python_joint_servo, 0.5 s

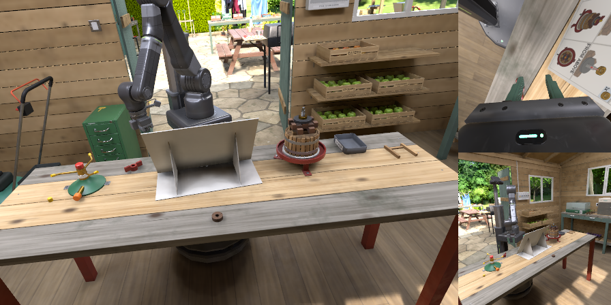R joints 57 35 111 7 38 20, 207 -319 137, 3 10 -99, 99 12 4, 45. Torso joints 511. Base. Camera 1309 -538 663, -76 42 -50, 52 85 -7
arm.servo_j([1.003, 0.617, 1.929, 0.126, 0.664, 0.341])
arm.gripper.move(0.045)
torso.move(0.511)
base.move(0.000, 0.000, 0.000)

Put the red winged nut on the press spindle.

arm.servo_j([1.168, 0.814, 1.833, 0.007, 0.496, 0.152])
